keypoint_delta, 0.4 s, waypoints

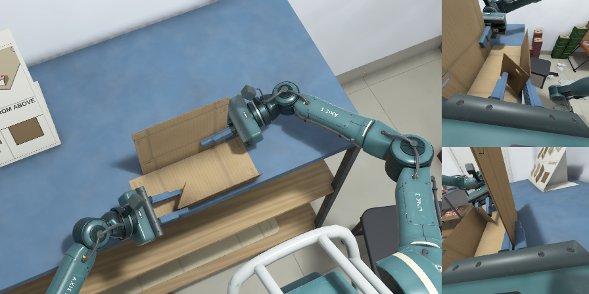R -26 1205 602, -89 22 -40, -42 -3 91, 1. L -83 1224 457, 79 40 46, 40 23 -89, 32. Base. Camera 1262, 1 90 44, 100 -1 0

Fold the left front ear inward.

R500501500498500504502500496 L520502500493496517507504485 B500500500
